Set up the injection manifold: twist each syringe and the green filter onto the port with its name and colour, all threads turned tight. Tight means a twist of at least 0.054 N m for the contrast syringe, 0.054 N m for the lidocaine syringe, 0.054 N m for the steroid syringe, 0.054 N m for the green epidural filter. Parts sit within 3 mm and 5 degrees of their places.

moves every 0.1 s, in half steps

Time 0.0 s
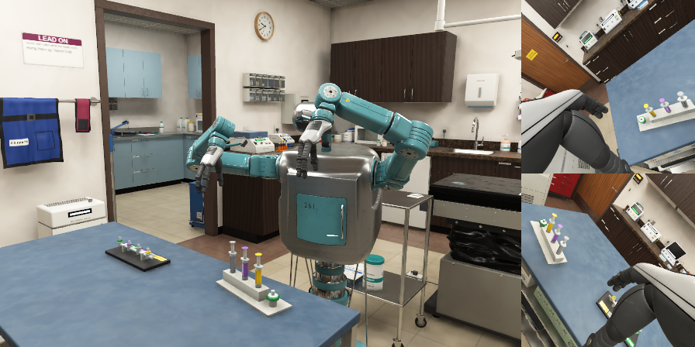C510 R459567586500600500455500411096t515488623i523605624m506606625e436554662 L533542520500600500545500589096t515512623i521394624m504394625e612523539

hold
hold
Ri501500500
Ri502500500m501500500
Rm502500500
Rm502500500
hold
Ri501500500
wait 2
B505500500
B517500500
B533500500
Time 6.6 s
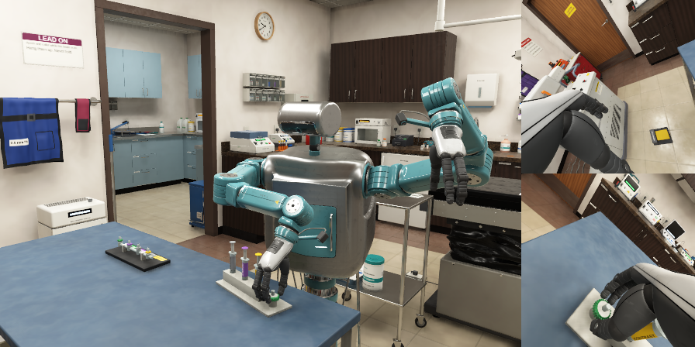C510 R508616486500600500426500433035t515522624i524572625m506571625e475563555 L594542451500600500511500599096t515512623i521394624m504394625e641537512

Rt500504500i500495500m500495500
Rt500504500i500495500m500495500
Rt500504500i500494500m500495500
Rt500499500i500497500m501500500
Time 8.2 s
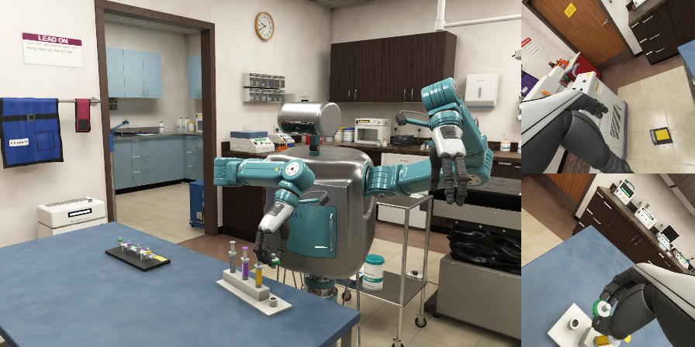C510 R508589486500600500426500433025t515526624i524566625m506566625e476547556 L594542451500600500511500599096t515512623i521394624m504394625e641537512

R467420522500488500500e461432530
R436452546500478500500e410452550
R411480564500470500500 L498500499e501496502
R399500574500464500500 Le504494505
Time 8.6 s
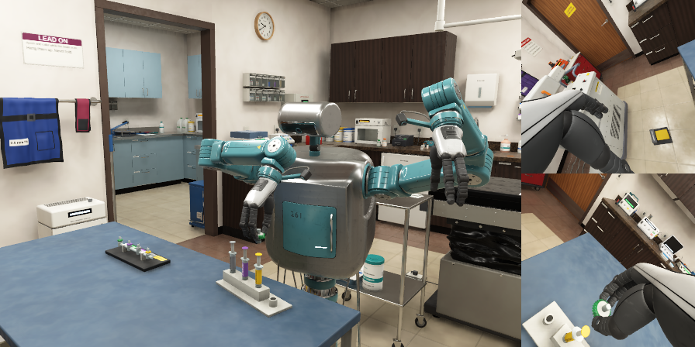C510 R496578494500600500436500423025t515526624i524566625m506566625e460537565 L594542450500600500511500599096t515512623i521394624m504394625e641537512

R398510578500462500500
R398514578502464499500e380542602
R398514576502464499500e397546610
R395514575502464499500e413542620
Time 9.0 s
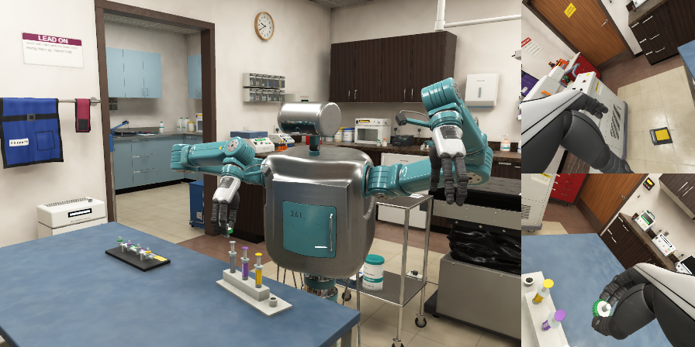C510 R475580511500600499460499408025t515526624i524566625m506566625e435544587 L594542450500600500511500599096t515512623i521394624m504394625e641537512

R396512577502464499500e431534625
R396512577502464499500e445530631
R398514576502464499500
R398512576500462500500
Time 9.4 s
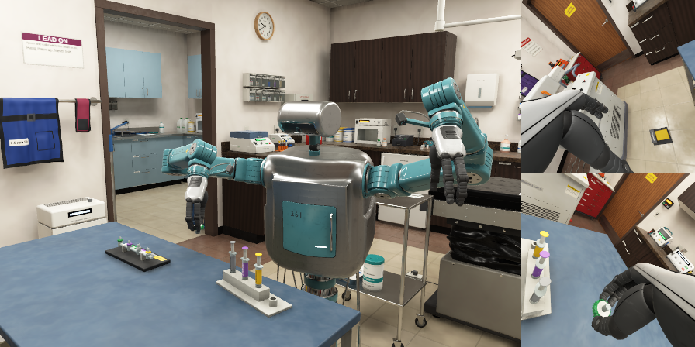C510 R453583527500600500485500401025t515526624i524566625m506566625e422551614 L594542450500600500511500599096t515512623i521394624m504394625e641537512

R396512577500462500500
R396512577501464502500
R398512576501464502500
R397512574501462502500
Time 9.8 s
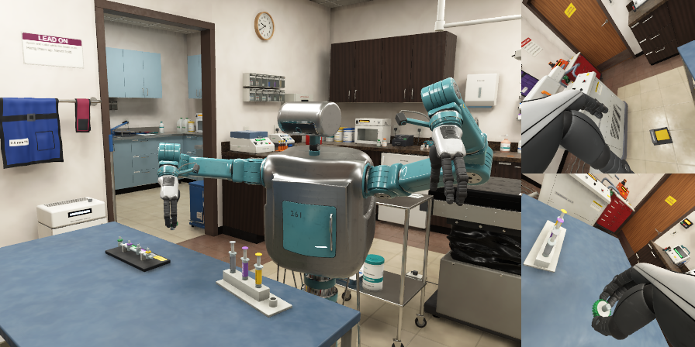C510 R431585543500600499512499401025t515526624i524566625m506566625e421557636 L594542450500600500511500599096t515512623i521394624m504394625e641537512

R395514575502462501500
R398514576502462501500
R398514576500462500500
R398512576500462500500
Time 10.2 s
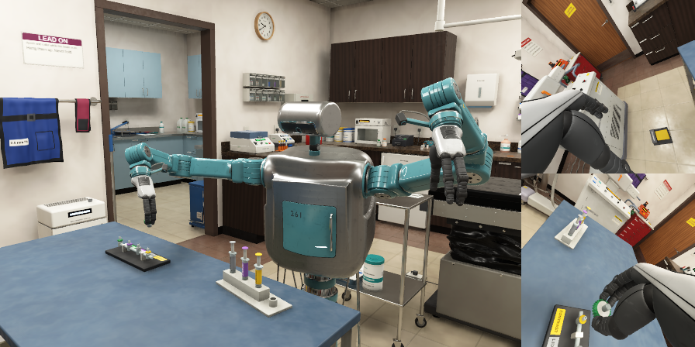C510 R409588559501600500538499408025t515526624i524566625m506566625e422559644 L594542450500600500511500599096t515512623i521394624m504394625e641537512

R398512576501462502500
R397514574501462504500e494492466
R406518570501464502500e494486452
R420524559502470501500
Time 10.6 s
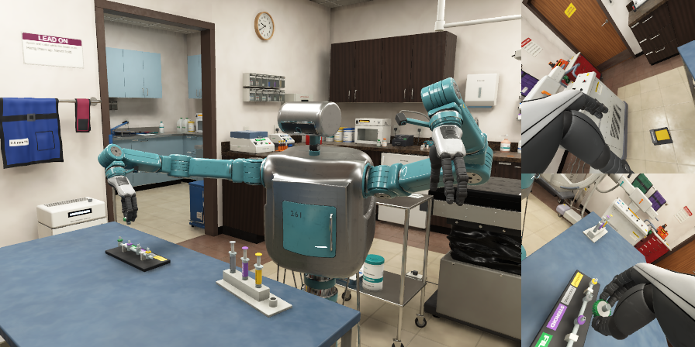C510 R388591575501600498561498421025t515526624i524566625m506566625e421558638 L594542450500600500511500599096t515512623i521394624m504394625e641536512

R444534542503478503500
R469542522503488503500
R486536508502494501500
hold
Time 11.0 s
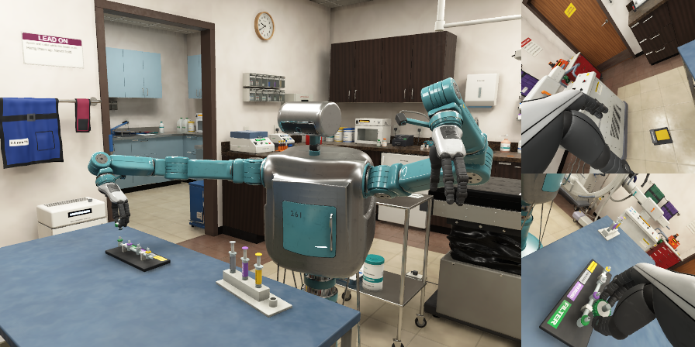C510 R380598581501600499569499428025t515526624i524566625m506566625e420559629 L594542450500600500511500599096t515512623i521394624m504394625e641536512

R499504498
hold
hold
R498512501
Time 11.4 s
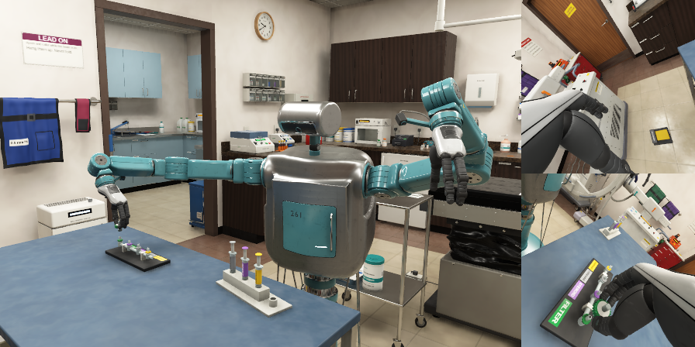C510 R380599581500600500569499428025t515526624i524566625m506566625e420559629 L594542450500600500511500599096t515512623i521394624m504394625e641536512

R498520499501500502500
R498522499
R500518500
R500514500
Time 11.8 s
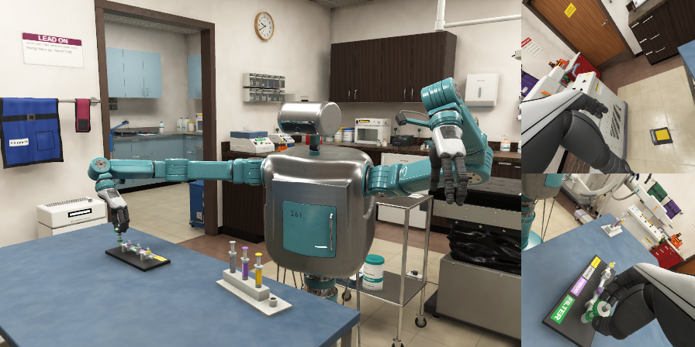C510 R379603581500600500569500428025t515526624i524566625m506566625e420560629 L594542450500600500511500599096t515512623i521394624m504394625e641536512

R500510500
R500508500
R500506500
R500504500500508500500
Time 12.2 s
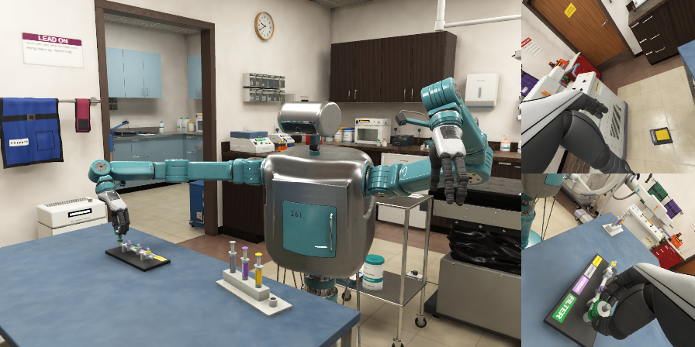C510 R379605581500600500569500428025t515526624i524566625m506566625e420561630 L594542450500600500511500599096t515512623i521394624m504394625e641536512

R500502500500516500500
R500502500500526500500
R500502500500540500500
R498502501500566500500
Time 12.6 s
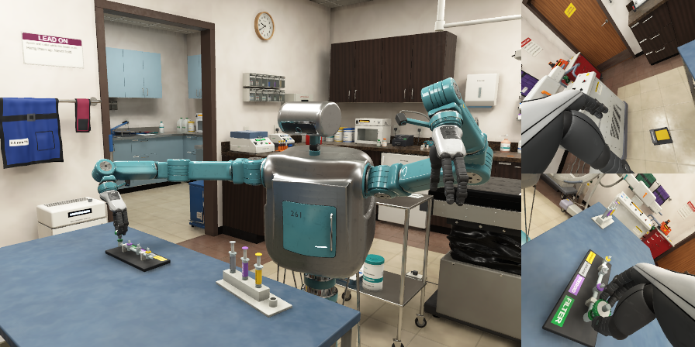C510 R379605581499600500555500416025t515526624i524566625m506566625e421561638 L594542450500600500511500599096t515512623i521394624m504394625e641536512

R498504501500590500500
R500504500500604500500
R500504500498606499500
R500504500498602499500
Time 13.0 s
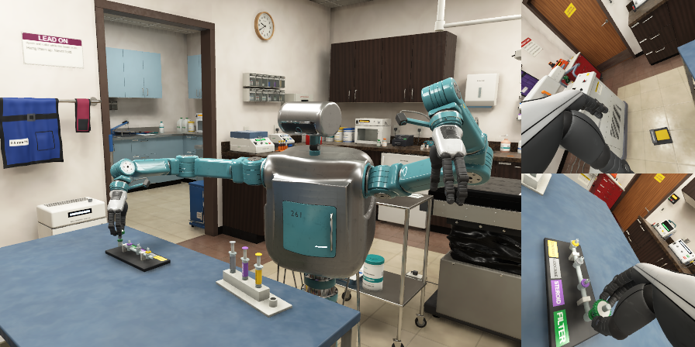C510 R379605581500600501488501401025t516526624i524566625m506566625e426560657 L594542450500600500511500599096t515512623i521394624m504394625e641536512

R500502500498596501500
R502502499498592501500e509500524
R502504499498592501500
R500504500500596500500
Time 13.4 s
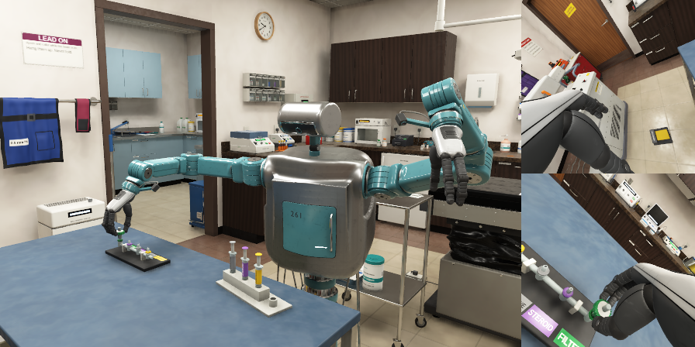C510 R379605581500600500428500430025t515526624i524566625m506566625e429559663 L594542450500600500511500599096t515512623i521394624m504394625e641537512

R500502500500600500500
R500502500500604500500
R500504500500608500500
R501502498501608502500e469508411
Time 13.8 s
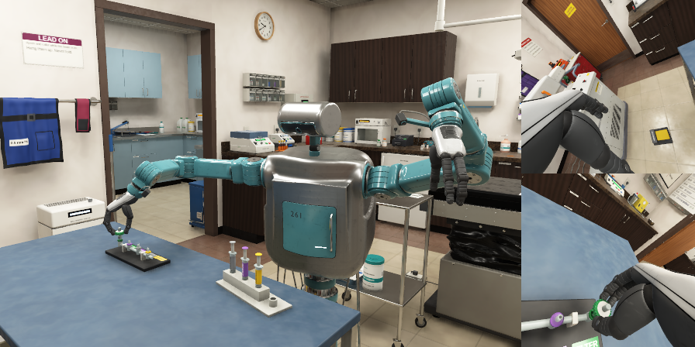C510 R379605581501600499400501497025t515526624i524566625m506566625e424561653 L594542450500600500511500599096t515512623i521394624m504394625e641537512

R501502498502608501500
R499502498502600499500
R502502499502586499500
R502504499502574499500e494494431
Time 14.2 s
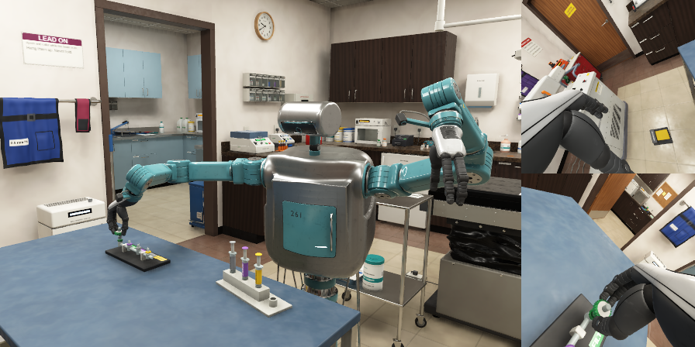C510 R379605581500600499422500563025t515526624i524566625m506566625e421563635 L594542450500600500511500599096t515512623i521394624m504394625e641536512

R501504498502566499500e496470438
R501502498500560500500e499460448
R499502498500548500500e503466460
R500502500500526500500
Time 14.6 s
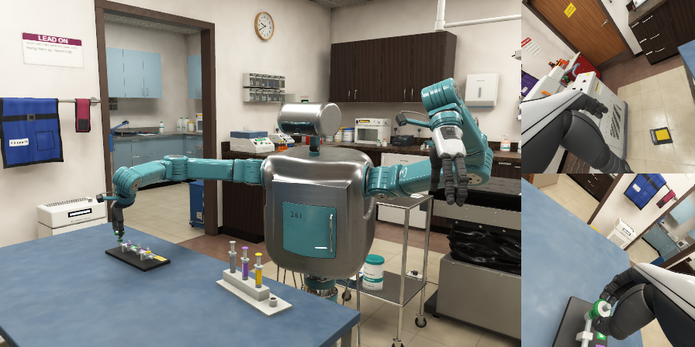C510 R379605581500600500455500589025t515526624i524566625m506566625e420556624 L594542450500600500511500599096t515512623i521394624m504394625e641537512

hold
hold
hold
R499500498t501506499i500497500m500496499
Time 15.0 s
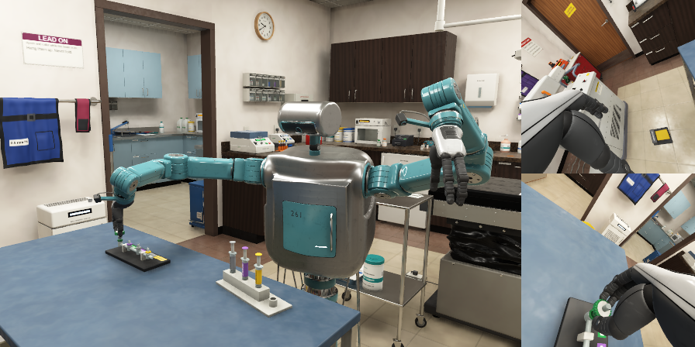C510 R379605581499600500459500591025t515526624i524566625m506566625e421556623 L594542450500600500511500599096t515512623i521394624m504394625e641536512

R499498498499496498500t500501500i500499500m500499500
R499498498499486498500t500499500i500501500m500501500
R500500500500472500500t500499500i500501500m500502500
R500500500500442500500t500498500i500502500m500502500
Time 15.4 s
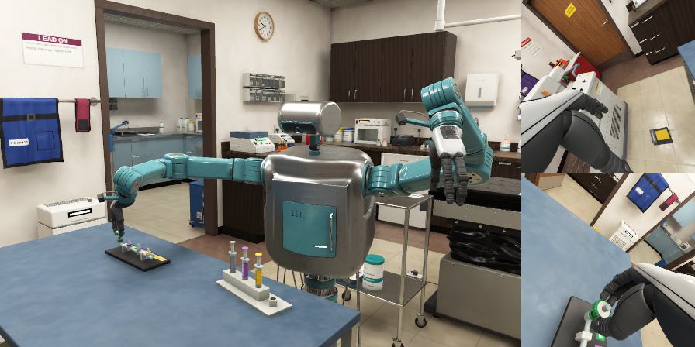C510 R379605581500600500445500584029t515525624i524568625m506568625e420556626 L594542450500600500511500599096t515512623i521394624m504394625e641536512

R500500500500414500500t500497500i500503500m500502500
R501500502500398500500t500496500i500504500m500504500
R502500501500396500500t500498500
R502500499500396500500t500498500m500503500
